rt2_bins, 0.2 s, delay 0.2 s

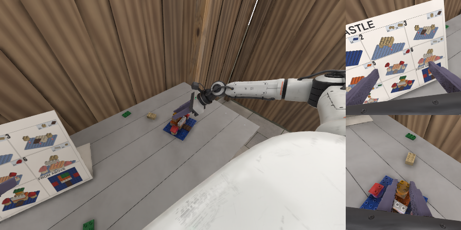R 527 -322 73, 49 51 -71, 72 -70 0, 30. L 487 324 190, 72 -26 -64, -34 -94 0, 128. Base. Camera 137 -45 559, 58 -39 -72, -55 -83 0

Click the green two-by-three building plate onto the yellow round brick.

0 128 128 128 128 128 128 165 128 128 128 128 128 128 0 128 128 128
